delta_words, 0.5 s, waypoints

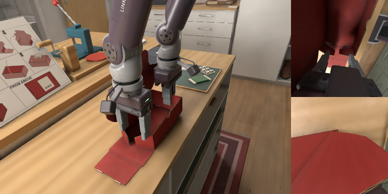R 53 355 537, 0 100 2, 54 -1 84, 13. L -54 339 381, 0 100 1, 83 0 -55, 62. Base. Camera 407, -4 53 84, 100 7 0

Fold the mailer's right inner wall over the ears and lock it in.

R down 6 away 2 tipnear 1 close 6 L down 8 tipleft 1 open 1 B500500500
